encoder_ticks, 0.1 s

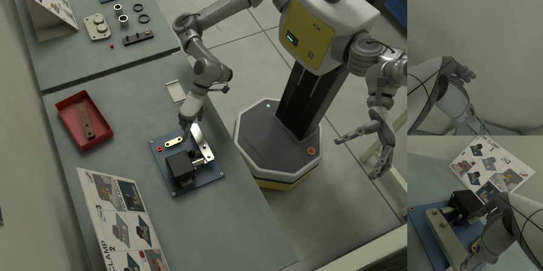R joints 55 32 -55 115 31 -80 62, 644 9 122, 8 13 -99, 93 34 13, 67, tips 9 -5 134, 17 108 136, 7 47 81, -11 43 72. L joints 91 122 -56 136 -112 91 -23, 448 479 442, 89 2 -45, 10 -98 15, 104, tips 9 10 133, 25 -112 135, 6 -113 135, -11 -113 131. Torso joints 716. Base. Camera 1030 559 1282, -30 -38 -87, -81 59 3
2671,2413,1425,3353,2398,1140,2751,67,9,-5,134,17,108,136,7,47,81,-11,43,72,3079,3432,1412,3598,770,3078,1786,104,9,10,133,25,-112,135,6,-113,135,-11,-113,131,716,0,0,2048

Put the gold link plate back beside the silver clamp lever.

2682,2434,1417,3337,2427,1191,2673,53,11,6,134,17,98,136,7,47,81,-11,43,72,3079,3431,1412,3598,770,3079,1786,104,9,10,133,25,-112,135,6,-113,135,-11,-113,131,716,0,0,2048
